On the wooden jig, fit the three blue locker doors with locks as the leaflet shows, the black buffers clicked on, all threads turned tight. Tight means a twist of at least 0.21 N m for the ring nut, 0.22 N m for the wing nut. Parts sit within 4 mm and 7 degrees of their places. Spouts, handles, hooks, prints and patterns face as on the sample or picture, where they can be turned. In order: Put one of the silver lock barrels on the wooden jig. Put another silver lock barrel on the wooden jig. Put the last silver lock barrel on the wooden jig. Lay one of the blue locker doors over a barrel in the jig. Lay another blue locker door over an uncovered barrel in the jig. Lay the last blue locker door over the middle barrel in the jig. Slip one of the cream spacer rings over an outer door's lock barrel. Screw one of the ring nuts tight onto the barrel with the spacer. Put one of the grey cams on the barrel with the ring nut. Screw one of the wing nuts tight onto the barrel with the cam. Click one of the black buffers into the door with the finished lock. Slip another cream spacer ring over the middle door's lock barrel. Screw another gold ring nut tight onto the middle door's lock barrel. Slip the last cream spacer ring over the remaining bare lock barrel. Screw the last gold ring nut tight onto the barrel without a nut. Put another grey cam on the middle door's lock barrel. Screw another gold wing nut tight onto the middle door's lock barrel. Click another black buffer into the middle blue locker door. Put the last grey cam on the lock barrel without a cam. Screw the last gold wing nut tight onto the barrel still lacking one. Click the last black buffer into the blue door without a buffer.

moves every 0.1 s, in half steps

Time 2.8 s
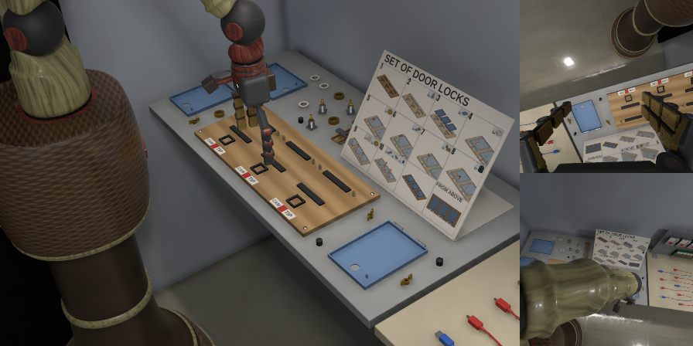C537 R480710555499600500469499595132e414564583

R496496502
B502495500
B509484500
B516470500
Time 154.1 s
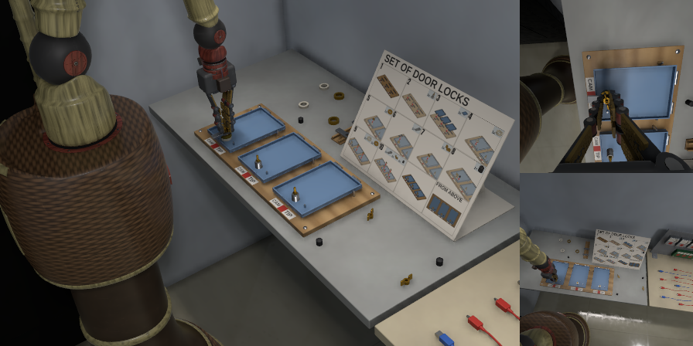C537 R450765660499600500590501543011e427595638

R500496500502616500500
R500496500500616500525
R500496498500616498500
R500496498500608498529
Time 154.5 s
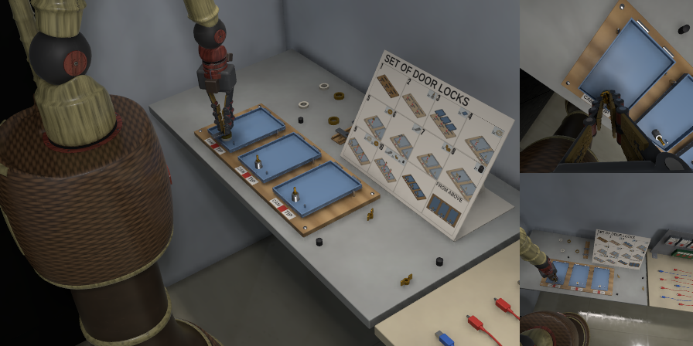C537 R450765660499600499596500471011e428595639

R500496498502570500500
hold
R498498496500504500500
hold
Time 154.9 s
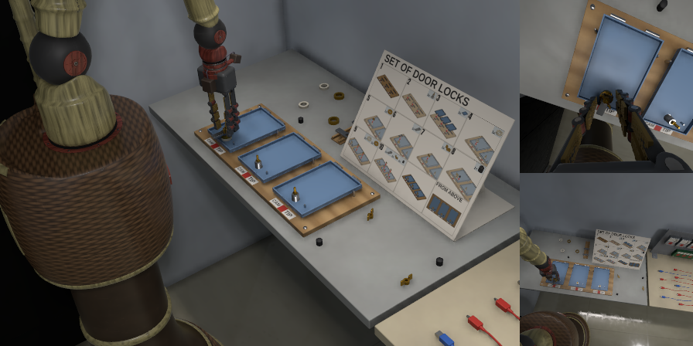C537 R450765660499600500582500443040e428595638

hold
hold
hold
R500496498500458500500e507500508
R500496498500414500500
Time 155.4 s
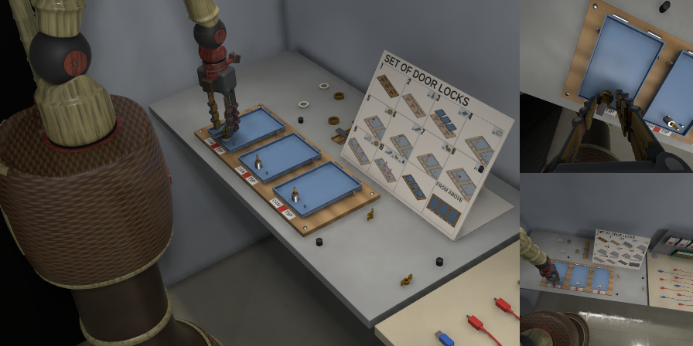C537 R450765660499600499588500452040e428595639

R500496498500394500500
R498498496500392500500
R498496498502392500500
R498496498502392500500
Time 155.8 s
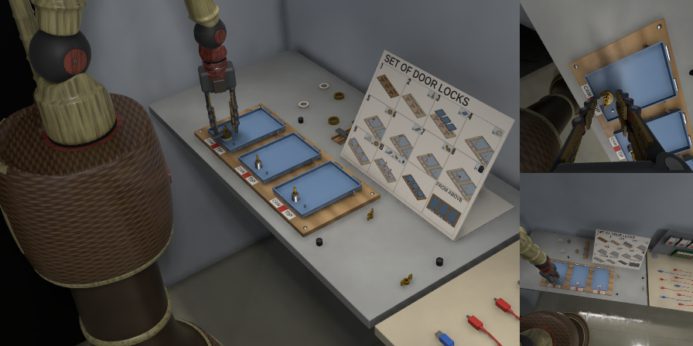C537 R450765660499600500596501528040e428595639

R500496496500394500500
R500496496500394498500
R498496498500392498500
R498496498500392500500
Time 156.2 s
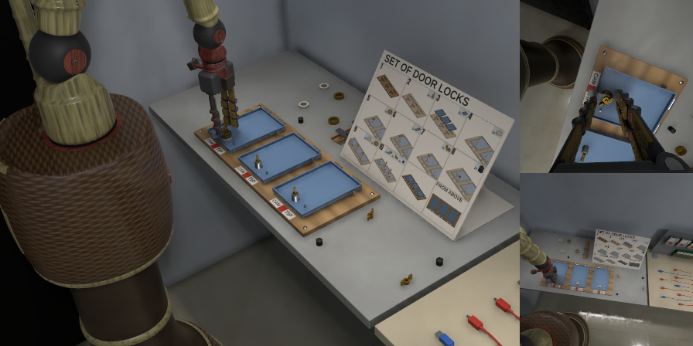C537 R450765660500600500549500587040e428595639

R498498498500394500500
R500498496500394500467
R500496496500392500500
R500496498500398500460
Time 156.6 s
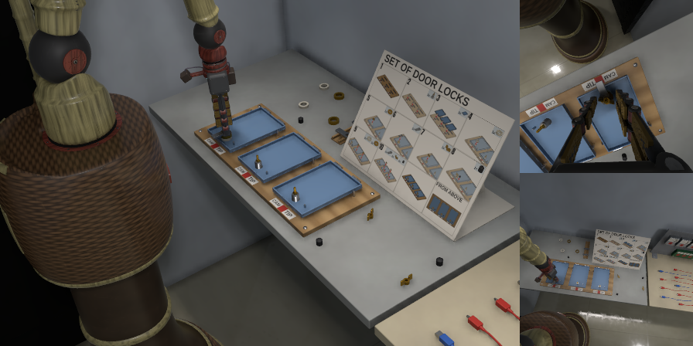C537 R450765660500600500474500597040e428595638

R498498498500436500500
R498498498500476500500
hold
hold
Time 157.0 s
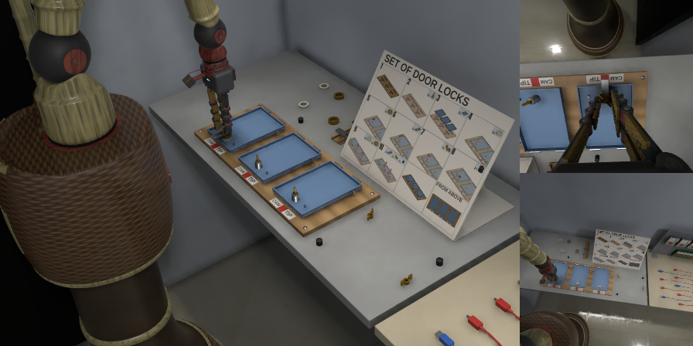C537 R450765661499600500448500585018e428595638

hold
hold
hold
hold
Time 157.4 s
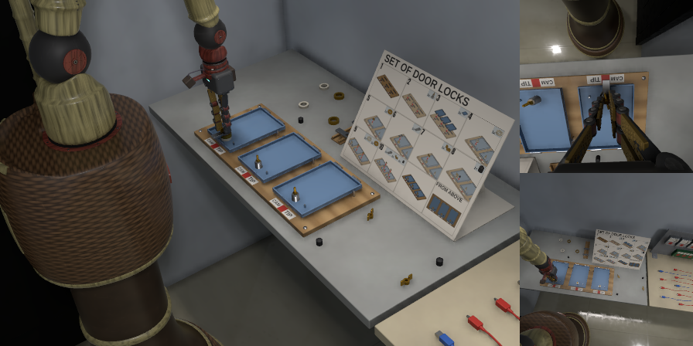C537 R450765660499600500448500585011e428595638

hold
R498496498500508500500
R498496498500544500500
R498496498500584500500
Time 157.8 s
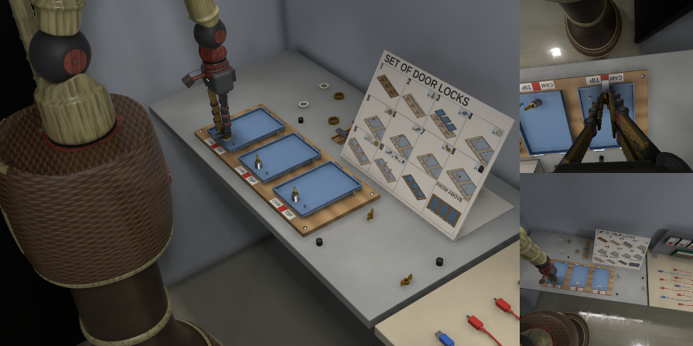C537 R450765660500600500458500591011e428595639

R498496498500606500500
R498496498500604500500
R498496498502568500500
R498496498502528500500
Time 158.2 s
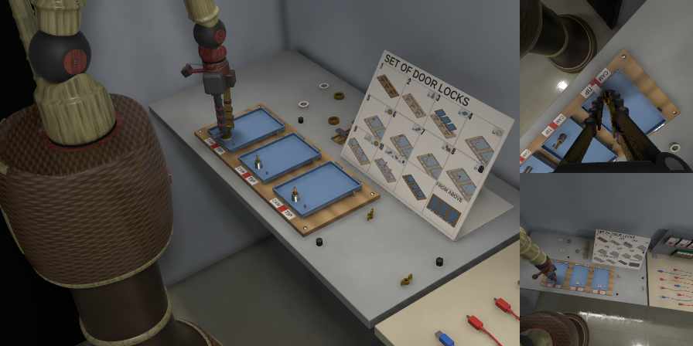C537 R450765660500600499521501598011e428595639

hold
hold
R498496498500504500515
hold
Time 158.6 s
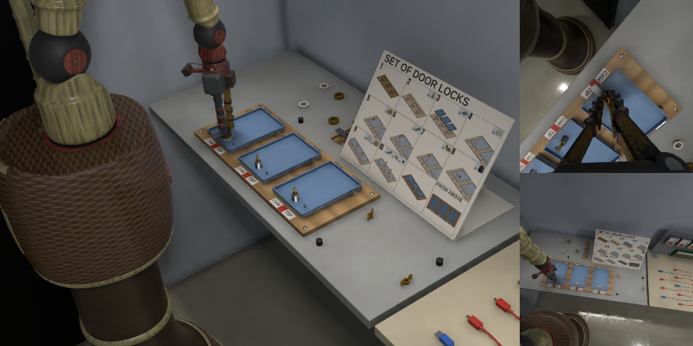C537 R450765660500600499523501597011e428595639

hold
hold
hold
hold
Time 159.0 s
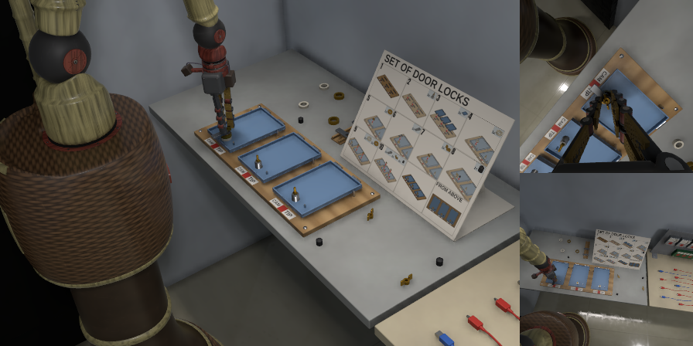C537 R450765660500600499524501597024e428595639

hold
hold
hold
hold
R500484498
